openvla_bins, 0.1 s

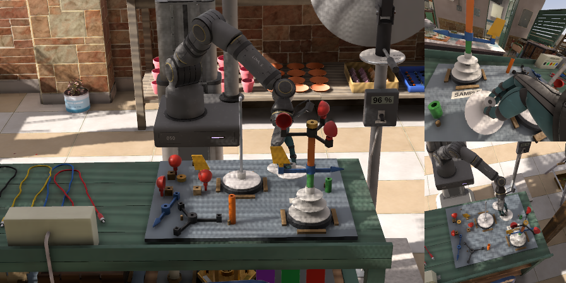R 218 62 1982, 39 92 9, -67 35 -66, 16, tips 12 23 105, 18 53 106, 4 50 105. Base. Camera 1891, -3 -89 -45

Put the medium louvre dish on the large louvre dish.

127 111 121 129 129 130 1 129 129 128 128 128 128 128 128 128 128 128 128
